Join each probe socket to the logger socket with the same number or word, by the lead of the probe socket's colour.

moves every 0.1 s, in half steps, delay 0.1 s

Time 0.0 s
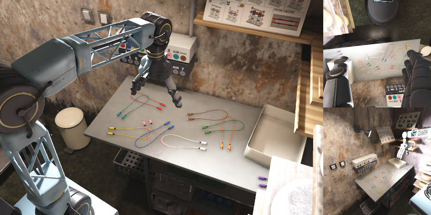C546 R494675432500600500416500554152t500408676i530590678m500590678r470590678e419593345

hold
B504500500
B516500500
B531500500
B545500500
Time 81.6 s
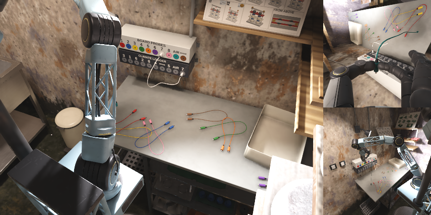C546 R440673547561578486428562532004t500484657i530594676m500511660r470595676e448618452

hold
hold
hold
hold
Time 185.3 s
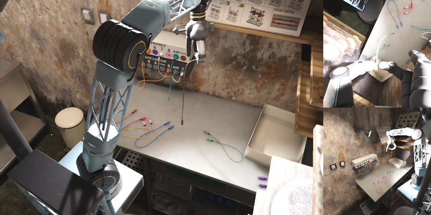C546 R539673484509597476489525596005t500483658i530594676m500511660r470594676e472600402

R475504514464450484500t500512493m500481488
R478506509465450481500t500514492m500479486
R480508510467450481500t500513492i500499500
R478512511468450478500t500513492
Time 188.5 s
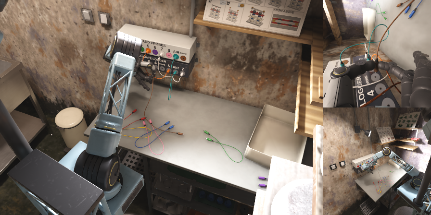C546 R488752558589540480463591516006t500483659i530605671m500512661r470606670e462656484

Ri500508495r500507495
Ri500504497r500504497
R500498500500498500500i500501499r500501499
hold
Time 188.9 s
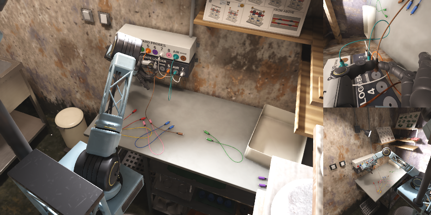C546 R490751559590540481463591516006t500483659i530615665m500512662r470615665e462657484

R508500503498498501500r500499501
R516504509496498501500
R523506515496498501500
R525508520496498501500
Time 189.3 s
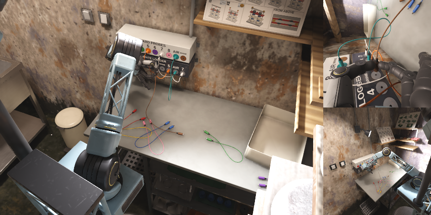C546 R492752561590540482462591514006t500483659i530614665m500512662r470614665e463657485

R521506520i500499501
R517504515
R511500511i500501500r500501499
R508500510i500501499
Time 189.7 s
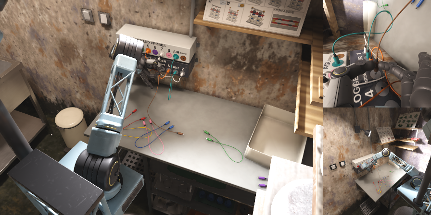C546 R496753564590540482462592512006t500483659i530614666m500512662r470614666e464660486

R507502508i500502499r500502498
R507504508i500504497
R508502505r500502499
R508502505i500506495r500502499
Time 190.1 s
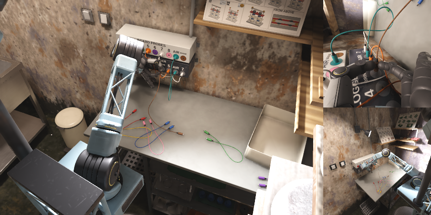C546 R498753566590540482462592513006t500483659i530616665m500512662r470615664e464661487

R508502505
R505500507i500502498r500499500
R501498508r500499501
R500496511503496501500e504502500
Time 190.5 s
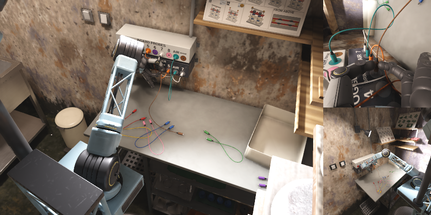C546 R499754567590540482462592512005t500484658i530617664m500512662r470616664e464662487

R498496511502494499500
R497494510502494499500t500505497m500491495
R495496508i500503497r500501499
R497498508503500501500t500506496m500490494
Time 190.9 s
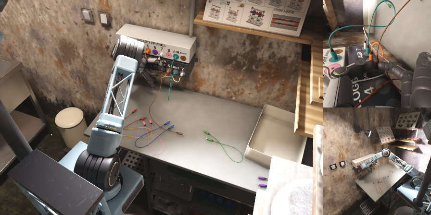C546 R498753568591540486462592511005t500483659i530616665m500512661r470617664e464661487

R500498506m500489494r500501499
Rt500507496i500504497m500488493r500499501
Rr500498502
hold
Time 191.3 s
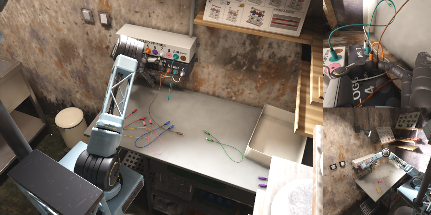C546 R498753569591540487461592511005t500483659i530614666m500512661r470617663e464661486

Rt500509495i500502499m500486492r500500499
hold
Rt500510494m500485491r500499500
Ri500497502m500484490
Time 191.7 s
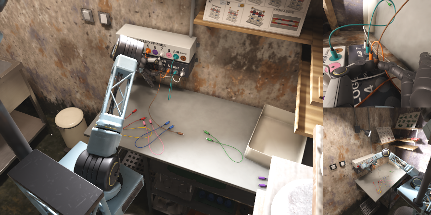C546 R498753569591539487462592511005t500483659i530617664m500512661r470615665e464661486

Rt500511494i500496503m500483490
hold
Rt500512493i500495503m500482489r500502498
R499498496
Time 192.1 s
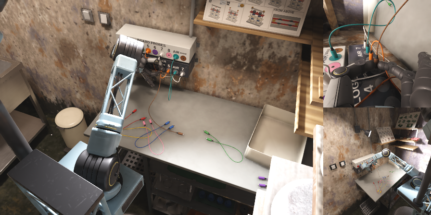C546 R498753569591539487462592511005t500483659i530613666m500511661r470613667e464661486

R493496483t500513492i500497502m500480488r500502498
R485494461t500514492i500496502m500480487r500503498
R476490439t500514491i500495503m500479486r500503498e506460476
R466470419i500493504r500502499e506440461
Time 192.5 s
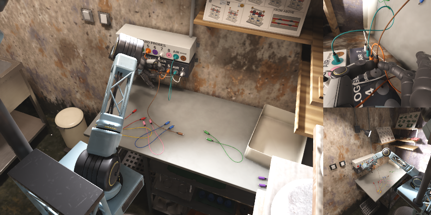C546 R496753564591540487462592512005t500483659i530608669m500512662r470610669e464658485

R460446404t500515491i500492505m500477485r500499501e500420446
R463416405t500515490i500492504m500477484e493406432
R465396415t500516490m500476484e488404425
R464396413i500499500m500475483e486408420
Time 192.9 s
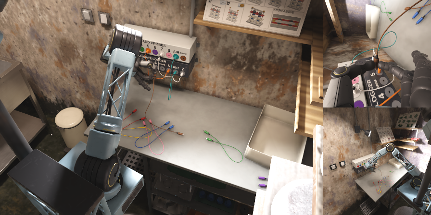C546 R488740545591540487461591512005t500483659i530599674m500512662r470610669e464642474

R460410402t500517489e483414419
R467448393500516506500i500502499m500474482r500501499
R485486390503532514500m500473481
R509524402506550521500t500518488r500499500
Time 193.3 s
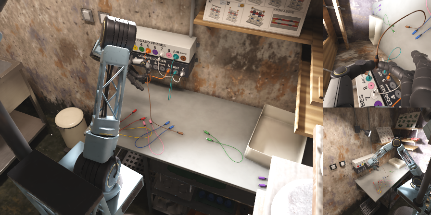C546 R481725524589543482459590516005t500484659i530599674m500512662r470610669e461624458

R524544413510564526500m500472480r500497502
R532554421515572528500i500499501m500472479r500495503e561506485
R536558422517572528500t500519487m500471479r500494504e567502474
R539558425523572525500e567496463
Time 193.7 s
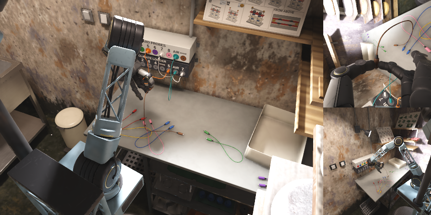C546 R485735506565560453457580542005t500484659i530600674m500512662r470607670e468622452

R541560428527570524500t500520486i500497501m500470477r500496502
R546560435531570520500
R551562437534570517500t500521486i500497501m500469476
R556562440537570511500r500497501
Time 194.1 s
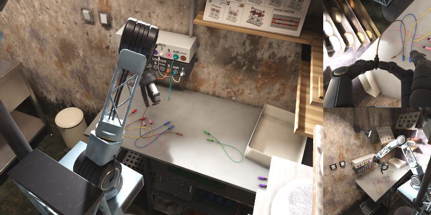C546 R492748491529577444476563574005t500484659i530597675m500512662r470602673e481620443

R559564443538568509500r500496502
R563564446538566504500
R563566447540564499500i500499501r500495502e535482424
R566568449541564495500
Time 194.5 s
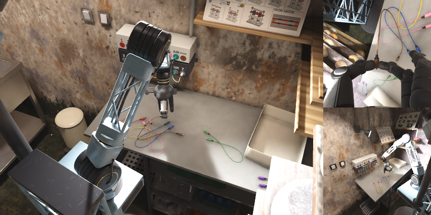C546 R504762480501591459514540590005t500484659i530596676m500512662r470599675e489616429

R570568449542564492500
R575570449542564486500
R575570449540562482500
R561582459532550483500
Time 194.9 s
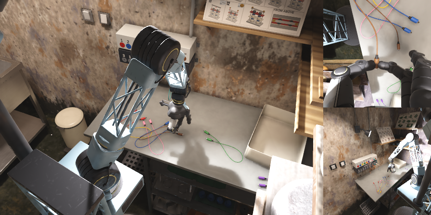C546 R518777470496599488558512581005t500484659i530595676m500512662r470595676e495614416

R543596473521534488500
R521608488510518492500
R505610496505506496500
R498590501
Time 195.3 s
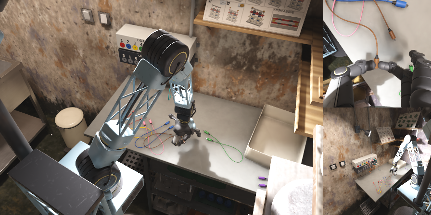C546 R526797465502600502575498566005t500484659i530595676m500512662r470595676e502620420

R498564501
R498540501
R498526501t500518488m500472480
R501514502t500508495m500487493
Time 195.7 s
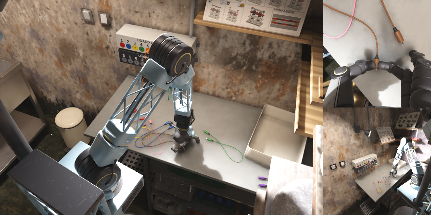C546 R526809465502600502575497566005t500484659i530595676m500512662r470595676e507629432

R500508500t500499500m500499500
Rm500501500
Rt500499500
Rt500498500m500502500
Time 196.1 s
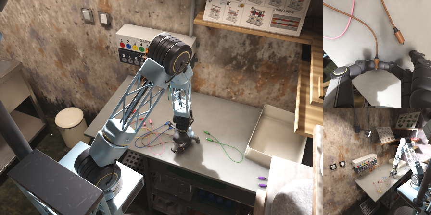C546 R526810465504600504575495566006t500483659i530595676m500512662r470595676e506630434

Rt500497500m500503500
Rt500494499i500506497m500507499r500506497
Rt500493499i500514492m500509499r500512494
Rt500493499i500528482m500508499r500525485
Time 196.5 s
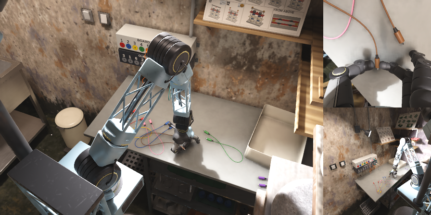C546 R526810465504600504575495566014t500480659i530597675m500516661r470597675e506630434

Rt500496499i500526482m500505499r500519488
Ri500517487r500518486
Ri500505495r500509492
Rr500506495
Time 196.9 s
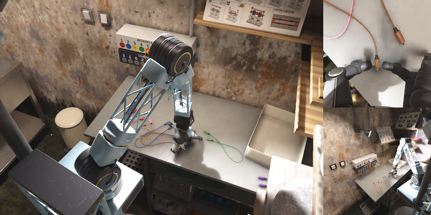C546 R526810465503600503574496567025t500475658i530624658m500523660r470620660e507630434

Ri500503497
Rt500501500i500505496
Ri500505496
Ri500504496
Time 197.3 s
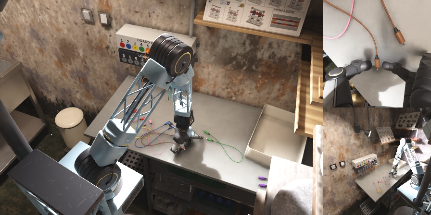C546 R526810465502600502574497567025t500475658i530623659m500523660r470624657e507630434

Ri500501499
Ri500501499
R497504503500492500500i500503497
R495510508498484501500i500503497
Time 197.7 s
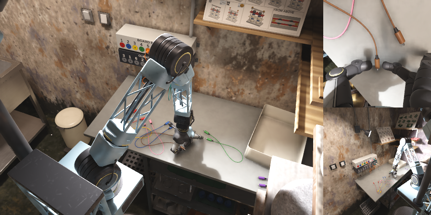C546 R526811465502600502574497567024t500475658i530623659m500523660r470624657e507630434

R497512508498488501500
R500510504
Ri500502498m500499500
R501504502502500499500t500503501m500495500
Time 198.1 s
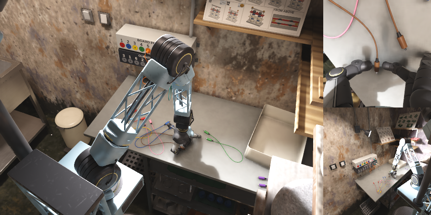C546 R525812466502600502569498572024t500476657i530623659m500523660r470624657e508632435

Rt500504501
Rm500495500
Rt500503501m500495500
Rt500502501m500495500
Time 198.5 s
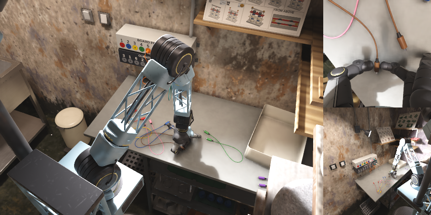C546 R525812466502600502569497572015t500479657i530622660m500518660r470624657e508632435

Rt500502501m500495500
Rt500503501m500495500
Rt500498501m500500501
Rt500504498i500501499m500492495r500498502
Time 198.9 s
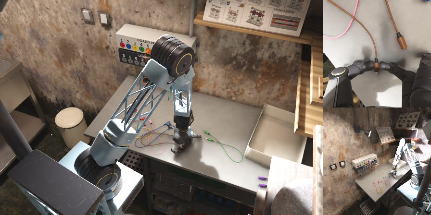C546 R525812466502600502569497572009t500481657i530622660m500513660r470624657e508632435

Rt500510494i500498502m500482488r500493506
Rt500517490i500494505m500473480
Rt500516491i500492506m500475482r500492506
Rt500517492i500492506m500474483r500492506
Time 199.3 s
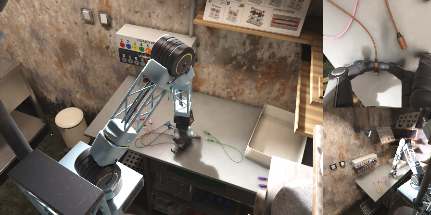C546 R525812466502600502569497572005t500482655i530618663m500511658r470619662e508632435

Ri500492506r500492506
Rr500492505
Rt500516491i500494504r500492505
Rm500473481r500492505
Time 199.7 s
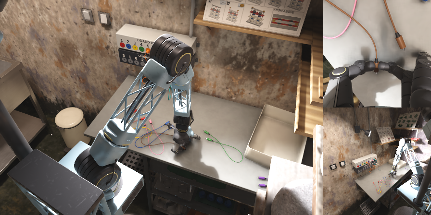C546 R525812467503600503569496572005t500483656i530613666m500511659r470613666e508632435

R499494496r500492505
R496484495
R497466497r500492505
R496452501496496501500i500501499r500492505
